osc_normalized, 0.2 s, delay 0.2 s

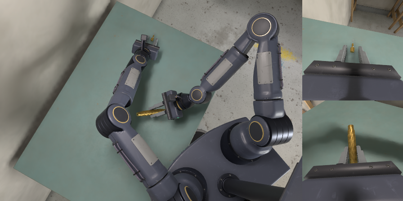R 381 52 67, 34 76 -56, 91 -41 0, 22. L 662 -156 20, 45 -69 -57, -84 -55 0, 32. Base. Camera 216 189 1212, 18 -14 -97, -61 -79 0

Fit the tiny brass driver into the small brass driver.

[0.000, 0.000, 0.000, 0.000, 0.000, 0.000, 1.00, -0.004, -0.001, -0.001, 0.000, 0.000, 0.000, 0.42, 0.000, 0.000, 0.000]
